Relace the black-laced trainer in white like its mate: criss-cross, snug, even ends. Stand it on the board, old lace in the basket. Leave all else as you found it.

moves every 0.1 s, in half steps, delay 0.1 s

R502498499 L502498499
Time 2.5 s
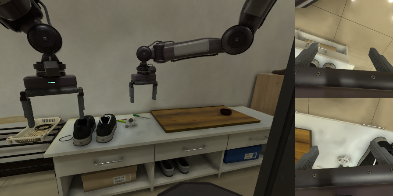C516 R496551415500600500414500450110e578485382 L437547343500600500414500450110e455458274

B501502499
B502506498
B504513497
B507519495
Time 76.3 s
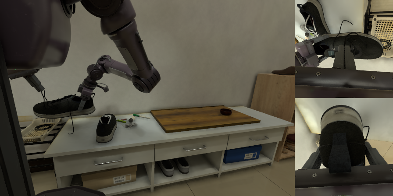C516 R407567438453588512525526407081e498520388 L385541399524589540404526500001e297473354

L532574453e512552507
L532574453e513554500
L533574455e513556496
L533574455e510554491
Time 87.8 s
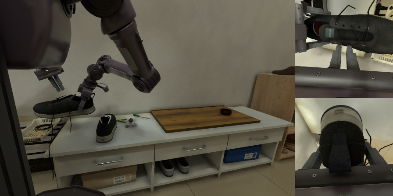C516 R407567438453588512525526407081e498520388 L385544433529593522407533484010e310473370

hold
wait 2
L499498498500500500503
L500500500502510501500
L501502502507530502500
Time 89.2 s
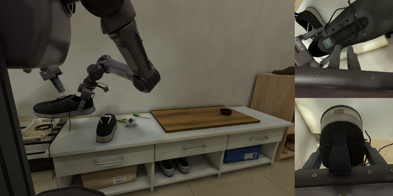C516 R407567438453588512525526407081e498520388 L386546435536593511421524556013e312470373

L501504502511550503500
L501506502510550505500
L499504502510550505500e523480520
L500504500511550503500
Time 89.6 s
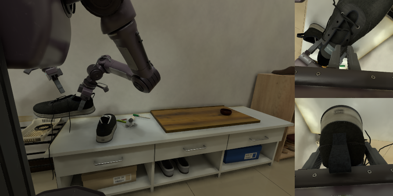C516 R407567438453588512525526407081e498520388 L386548436536593504447517583013e316467376

L500504500511550503500
L500506500510548505500
L500508500507538504500
L502512499504518501500
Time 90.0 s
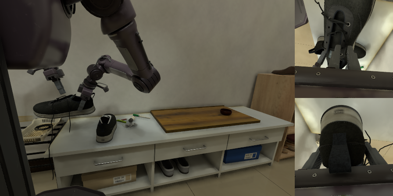C516 R407567438453588512525526407081e498520388 L386549436534594498481509598013e320464380

L506516498
L506518498
L506514498500500500497
L503506497
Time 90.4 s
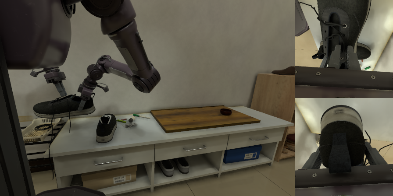C516 R407567438453588512525526407081e498520388 L387553437534594498486508599013e321466380

hold
L501500498500498500496
hold
L500500500500500500497
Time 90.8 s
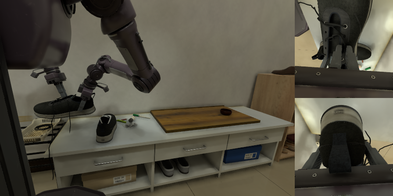C516 R407567439454588512525526407081e498520388 L387553436534594498485508599009e321466380

hold
hold
hold
hold
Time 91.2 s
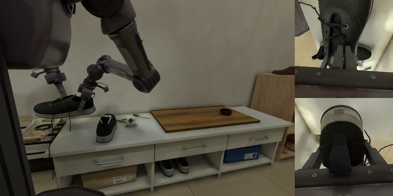C516 R407567439454588512524526406081e498520388 L387553436534594497486508599003e321466380

hold
L498494492502496501500
L498488486502490499500
L497490482499476498500
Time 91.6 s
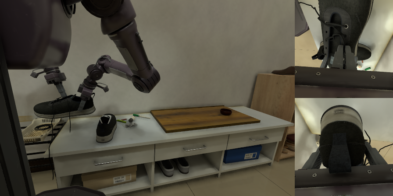C516 R407567438453587512525526407081e498520388 L387553436534594498483507598003e319466379

L496496480499460498500e469510480
L498500480499452498500
L498500480499452498500
L496500480499452496500
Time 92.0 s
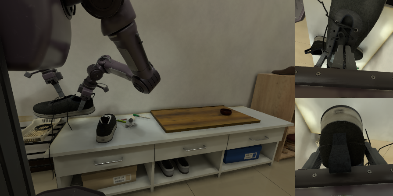C516 R407567438453587512525526407081e498521388 L386552432534594508455508589003e312469373

L496502478499452496500
L496502478499452498500
L498500478499454498500
L498496471499468498500
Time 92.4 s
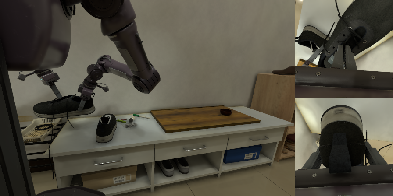C516 R407567438453588512525526407081e498521388 L385553427530593520426510566003e307473368

L499494461499482498500e487496483
L499490454
L501488454500498500500
L502492470
